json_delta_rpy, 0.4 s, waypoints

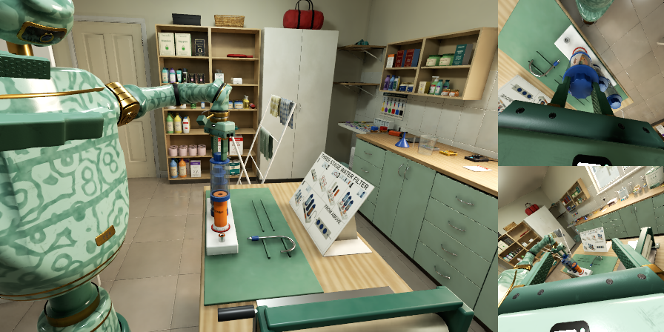R 358 -246 588, 45 89 -7, 82 -44 -36, 110. L 302 385 342, -1 1 -100, -83 56 2, 39. Base. Camera 578 -452 608, -19 93 -33, 98 21 2

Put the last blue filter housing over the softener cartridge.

{"right": {"position": {"x": 0.0, "y": 0.1, "z": 0.0}}, "left": {"position": {"x": -1.1, "y": -1.7, "z": -83.3}, "rotation": {"roll": -0.1, "pitch": -0.1, "yaw": -0.1}, "grip": 0.28}}
